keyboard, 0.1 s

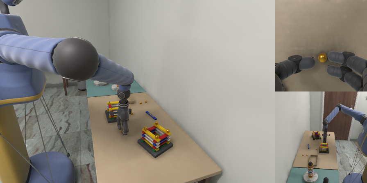R -61 623 800, 0 100 0, -33 0 94, 23, tips 0 -23 158, 15 22 160, -15 22 160. Base. Camera 644, 2 40 92, 100 -5 0

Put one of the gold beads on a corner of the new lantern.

> f5
